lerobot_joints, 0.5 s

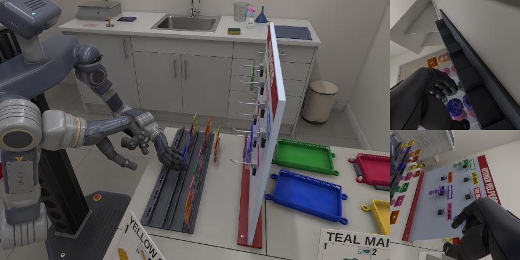R joints 54 82 -18 87 88 -102 -53, 497 -319 383, 60 0 -80, 30 93 23, 16, tips 15 25 125, 15 68 126, 7 44 74, -10 41 66, -21 39 60. L joints 60 24 -93 111 20 -36 -72, 513 16 56, 93 0 -37, 0 100 0, 54, tips 15 -13 125, 21 -81 126, 4 -81 126, -13 -81 121, -27 -83 109. Torso joints 451. Base. Camera 705 -726 788, -15 78 -60, 98 18 0
{"right_j1.pos": 53.7, "right_j2.pos": 81.5, "right_j3.pos": -17.6, "right_j4.pos": 86.6, "right_j5.pos": 88.1, "right_j6.pos": -102.4, "right_j7.pos": -53.3, "right_grip.pos": 17, "right_thumb_x.pos": 15.0, "right_thumb_y.pos": 24.7, "right_thumb_z.pos": 124.9, "right_index_x.pos": 15.5, "right_index_y.pos": 68.0, "right_index_z.pos": 125.7, "right_middle_x.pos": 6.7, "right_middle_y.pos": 43.6, "right_middle_z.pos": 74.2, "right_ring_x.pos": -9.9, "right_ring_y.pos": 40.5, "right_ring_z.pos": 66.1, "right_little_x.pos": -21.3, "right_little_y.pos": 39.0, "right_little_z.pos": 59.8, "left_j1.pos": 59.7, "left_j2.pos": 23.6, "left_j3.pos": -93.3, "left_j4.pos": 111.5, "left_j5.pos": 20.3, "left_j6.pos": -35.6, "left_j7.pos": -71.6, "left_grip.pos": 56, "left_thumb_x.pos": 15.4, "left_thumb_y.pos": -12.6, "left_thumb_z.pos": 124.7, "left_index_x.pos": 21.0, "left_index_y.pos": -81.3, "left_index_z.pos": 125.6, "left_middle_x.pos": 3.6, "left_middle_y.pos": -81.2, "left_middle_z.pos": 125.6, "left_ring_x.pos": -12.6, "left_ring_y.pos": -81.3, "left_ring_z.pos": 121.3, "left_little_x.pos": -27.4, "left_little_y.pos": -83.1, "left_little_z.pos": 109.1, "t1.pos": 450.6, "forward.pos": 0.0, "left.pos": 0.0, "turn_left.pos": 0.0}

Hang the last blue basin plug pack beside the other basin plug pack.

{"right_j1.pos": 53.7, "right_j2.pos": 81.5, "right_j3.pos": -17.6, "right_j4.pos": 86.6, "right_j5.pos": 88.1, "right_j6.pos": -102.4, "right_j7.pos": -53.3, "right_grip.pos": 17, "right_thumb_x.pos": 15.0, "right_thumb_y.pos": 24.3, "right_thumb_z.pos": 124.9, "right_index_x.pos": 15.3, "right_index_y.pos": 68.1, "right_index_z.pos": 125.8, "right_middle_x.pos": 6.6, "right_middle_y.pos": 43.6, "right_middle_z.pos": 74.3, "right_ring_x.pos": -9.9, "right_ring_y.pos": 40.5, "right_ring_z.pos": 66.2, "right_little_x.pos": -20.9, "right_little_y.pos": 39.1, "right_little_z.pos": 59.5, "left_j1.pos": 48.4, "left_j2.pos": 28.1, "left_j3.pos": -81.6, "left_j4.pos": 115.6, "left_j5.pos": 20.5, "left_j6.pos": -44.2, "left_j7.pos": -66.2, "left_grip.pos": 39, "left_thumb_x.pos": 14.9, "left_thumb_y.pos": -17.1, "left_thumb_z.pos": 124.3, "left_index_x.pos": 21.0, "left_index_y.pos": -77.4, "left_index_z.pos": 124.6, "left_middle_x.pos": 4.1, "left_middle_y.pos": -77.8, "left_middle_z.pos": 124.6, "left_ring_x.pos": -12.6, "left_ring_y.pos": -79.6, "left_ring_z.pos": 121.3, "left_little_x.pos": -27.4, "left_little_y.pos": -77.6, "left_little_z.pos": 109.1, "t1.pos": 450.6, "forward.pos": 0.0, "left.pos": 0.1, "turn_left.pos": 0.0}
